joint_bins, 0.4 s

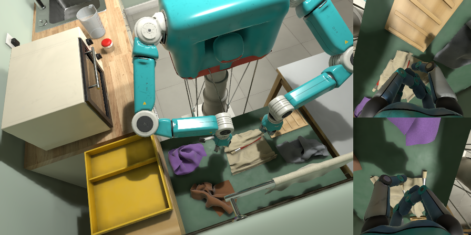R joints 53 31 -79 101 57 -80 -51, 355 -101 826, 0 1 -100, -68 74 0, 33, tips 0 -23 123, -17 0 78, 0 23 123, 11 0 101. L joints 53 34 -79 103 57 -79 -19, 356 125 825, 0 0 -100, 17 99 0, 4, tips 0 7 120, -18 0 77, 0 -10 123, 11 0 98. Torso joints 538. Base. Camera 670 -264 1773, -48 0 -88, 25 96 -14

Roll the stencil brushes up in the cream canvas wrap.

132 128 116 132 128 136 85 67 128 128 128 128 128 128 128 128 128 128 128 128 120 124 130 132 118 123 162 8 128 128 128 128 128 128 128 128 128 128 128 128 128 128 128 128
